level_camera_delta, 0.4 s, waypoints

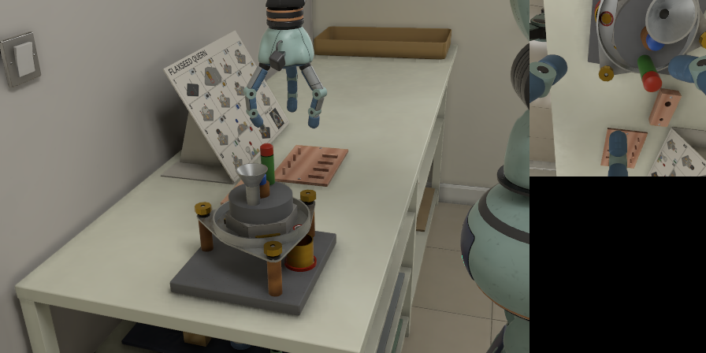R 23 341 1004, -1 100 0, -76 -1 65, 89, tips 0 -53 147, 45 27 147, -45 27 147. Base. Camera 647, -2 41 91, 100 5 0

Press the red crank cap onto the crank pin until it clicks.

R534469468500451500501t500500500i500500500m500500500 B500500500
